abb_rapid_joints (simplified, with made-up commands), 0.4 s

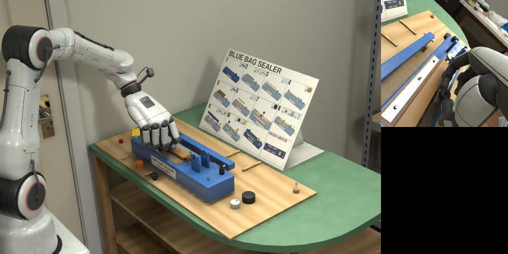R joints -27 16 106 -64 91 97, 548 99 80, 0 -2 -100, 14 -99 2, 4, tips 16 48 155, 33 83 157, 9 63 99, -14 58 89, -31 58 80. Torso joints 457. Base. Camera -321 -1293 960, 52 73 -44, 80 -60 -5
MoveAbsJ [-27.5,15.6,105.7,-64.1,91.4,97.0], v10, fine, tool0;
g_MoveTo 3.8;
Set_thumb [15.6,48.1,154.6];
Set_index [33.0,83.2,156.8];
Set_middle [9.2,63.2,98.5];
Set_ring [-13.8,58.2,88.6];
Set_little [-30.8,58.3,79.6];
Set_torso [457.2];
Set_base [0.0,0.0,0.0];

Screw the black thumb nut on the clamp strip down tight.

MoveAbsJ [-27.5,15.6,105.6,-64.1,91.5,97.0], v10, fine, tool0;
g_MoveTo 4.2;
Set_thumb [24.3,45.4,154.6];
Set_index [25.6,85.9,156.9];
Set_middle [9.2,63.2,98.6];
Set_ring [-13.8,58.2,87.9];
Set_little [-30.5,58.3,79.6];
Set_base [-0.1,-0.2,0.0];
